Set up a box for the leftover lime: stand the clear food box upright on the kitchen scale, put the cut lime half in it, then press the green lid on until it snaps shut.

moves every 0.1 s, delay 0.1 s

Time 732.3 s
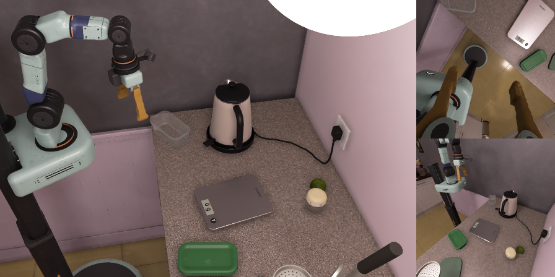C544 R447680467500600500557500418100e396622462

hold
R502500498
R504501494500501498500
R510502487501503496500
R516503480502505494500
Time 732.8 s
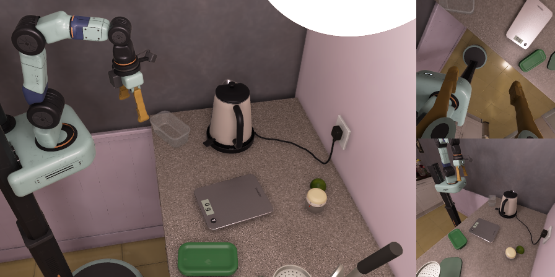C544 R448680465502600500557499418100e397622462

R522505472503508492500
R528506465503509490500
R532506461502510489500
R533506459502511488500
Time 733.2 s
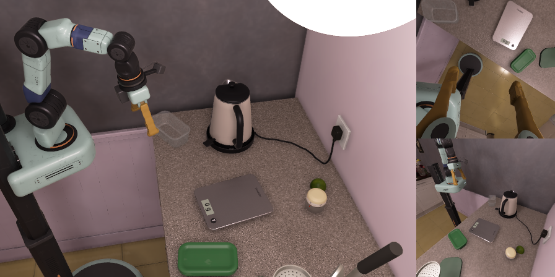C544 R459682453513599505547498412100e400622460

R533506458502511488500
R533506457503511487500
R534506457503511487500
R534506457502511487500
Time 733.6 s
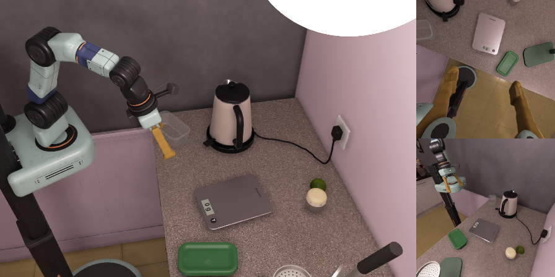C544 R472685436530595507532496405100e407625455

R533506458502511488500
R533506458502511488500
R533506458502511487500
R533505458502511487500
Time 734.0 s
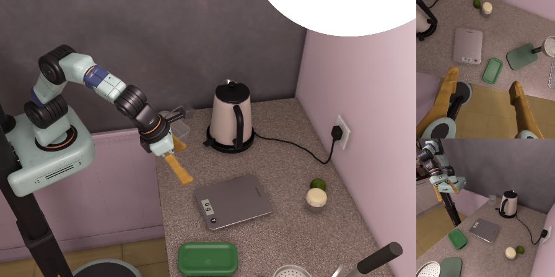C544 R486688419546589505517497401100e416631445

R530504462502510489500
R525504469502508490500
R519503477501506492500
R512501485501504495500
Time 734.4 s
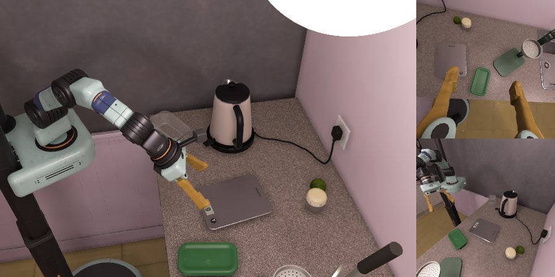C544 R498690405559581502504500400100e423640436

R507500492500502497500
hold
hold
hold
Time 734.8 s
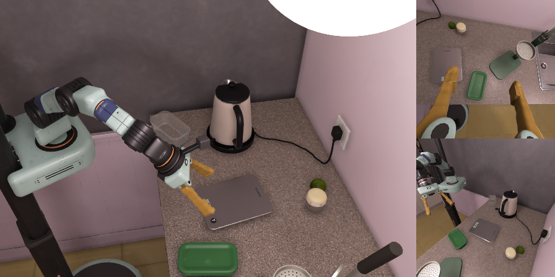C544 R500690402561579501501500400100e425644434

R500501500
R500505500e500504500
R500510500e500509500
R500514500e500515500
R500518500e500518500
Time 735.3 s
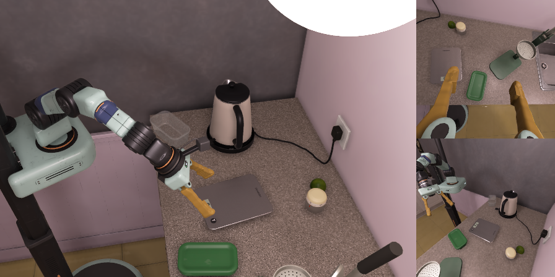C544 R500692402562579501501500400100e425646434

R500522500e500520500
R500526500e500520500
R500524500e500520501
R500520500e500520501
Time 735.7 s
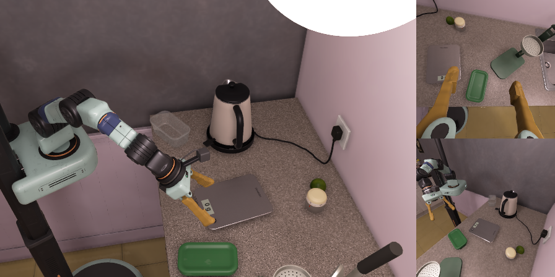C544 R500703402562579501502500400100e425656434

R500519500e500520501
R500520501e500520501
R500520501e500520500
R500520500e500520500
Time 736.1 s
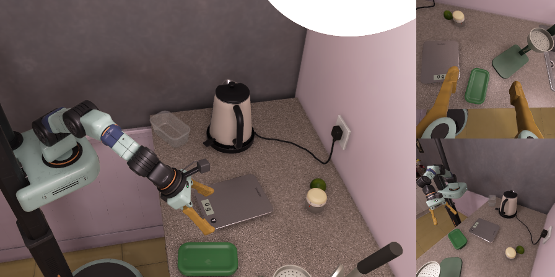C544 R500710402562579501501500400100e425662434

R500520500e500520500
R499520500e500520500
R500519500e500521500
R500521500e500521500
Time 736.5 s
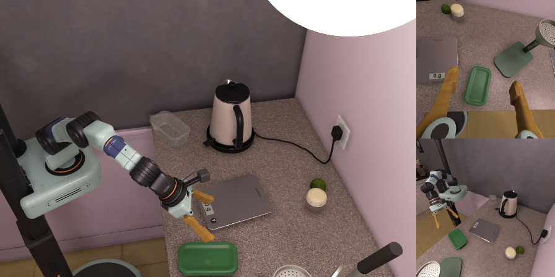C544 R500719402562579501501500400100e425671434

R500521500e500521500
R500520500e500521500
R500521500e500521500
R500521500e500521500
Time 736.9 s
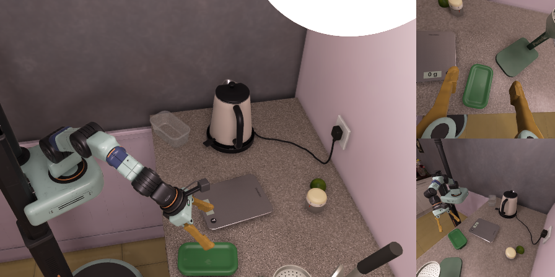C544 R500727402562579501501500400100e425679434

R500521500e500521500
R500521500e500521500
R500522500e500521500
R500521500e500520500
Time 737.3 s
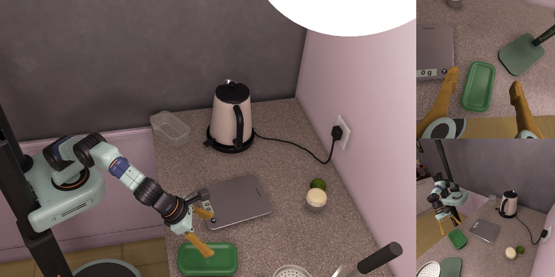C544 R500737402562579501501500400100e425690434

R500518500e500520500
R500518500e500520500
R500519500e500520500
R500520500e500520500
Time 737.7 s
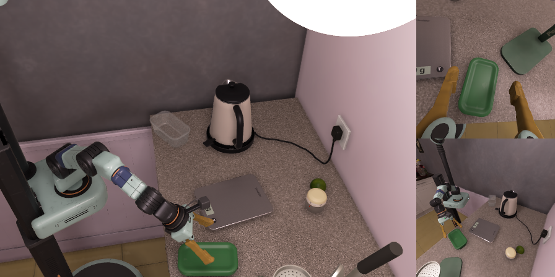C544 R500745402562579501501500400100e425697434

R500520500e500520500
R499519500e500520500
R499516500e499520500
R500512500e500517500
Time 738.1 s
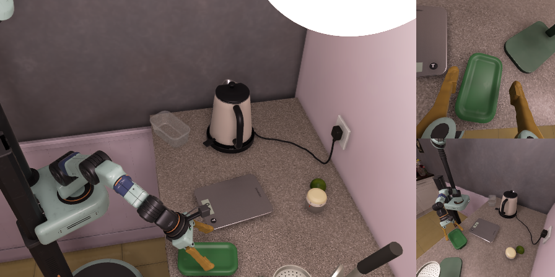C544 R500753402562579501501500400100e425705434

R500507500e500510500
hold
hold
R500500500
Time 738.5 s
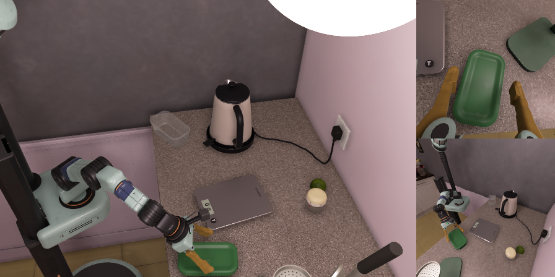C544 R500756402562579501501500400100e425710434

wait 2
R501503500
R503507501500501500500
R504510501
R504512501
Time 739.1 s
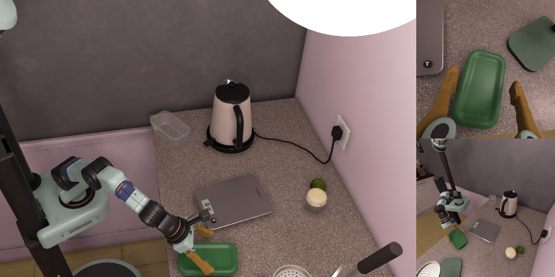C544 R501758402562579500501500400100e425710434

R503511500
R503509500
R502508500
R502507500
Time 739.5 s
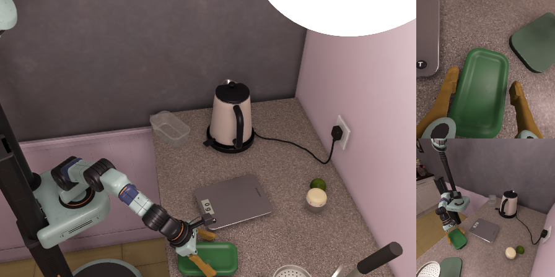C544 R502763402562579500501500400100e426712434

hold
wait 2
R500500500500500500483
hold
hold
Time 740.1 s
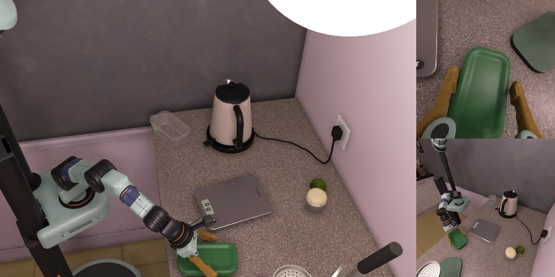C544 R503763402562579500501500400100e427712433

hold
hold
hold
hold
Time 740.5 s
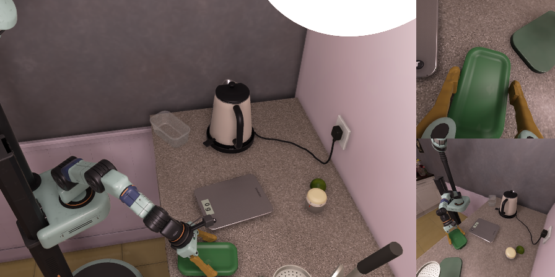C544 R503763402562579500501500400096e427712433

hold
R496497500
R490495500501500499500
R481495500501500497500
R473499500501500496500
R473502500501500496500
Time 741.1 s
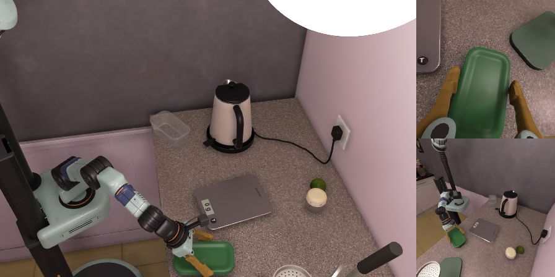C544 R499762402563577501501501400096e423708434

R479504501500500497500
R487506501500500499500
R494506500
R497504500
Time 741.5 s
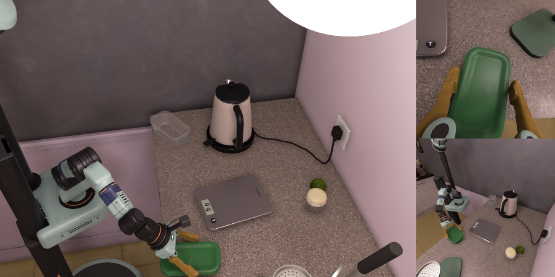C544 R490764402567574501500501400096e417702435

R499502500500500500510
R499501500
hold
hold
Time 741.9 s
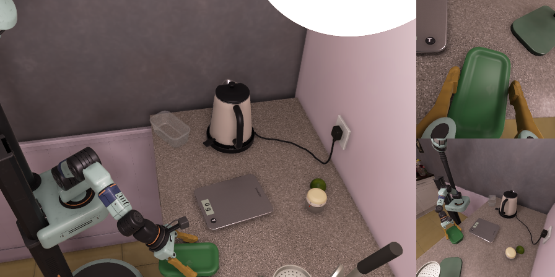C544 R489764402567574501500501400096e416702435

hold
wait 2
R498496500
R495490500
R490482500502501499500
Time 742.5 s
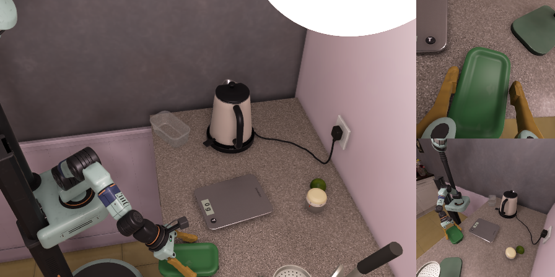C544 R489764402567574501501501400100e416702435

R486478501504503498500
R484481500508507497500
R483489500512510496500
R484495500513511495500
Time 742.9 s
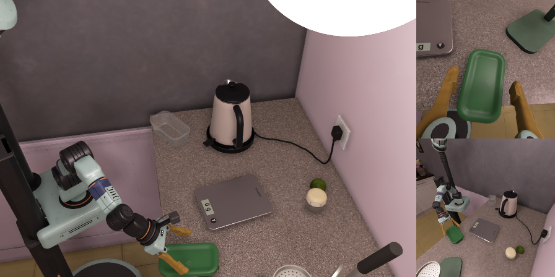C544 R483756402569573502496507400100e411698438

R485498500513511495500
R486499501514511495500
R486500501514512495500
R486500500513512495500
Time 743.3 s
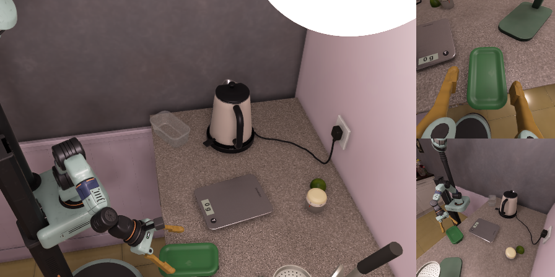C544 R477755402574567504481527406100e406696438

R486500500513511495500
R486500500514511494500
R488501500514511494500
R490503500514510493500
